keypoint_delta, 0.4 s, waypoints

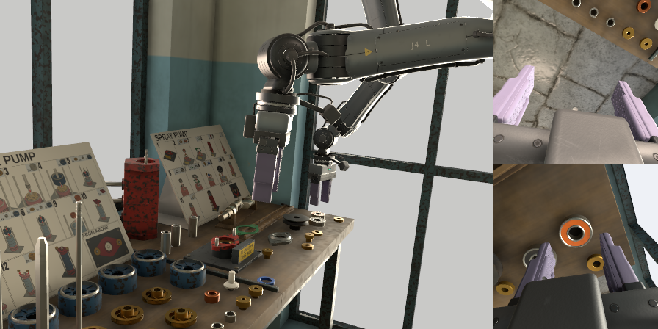R 268 391 1533, 0 100 0, 65 0 76, 55. L 44 178 752, -6 100 -6, 16 7 98, 94. Base. Camera 452, 1 18 98, 100 -7 0

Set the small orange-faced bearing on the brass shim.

R500541500499499501499499501 L500500500 B500500500
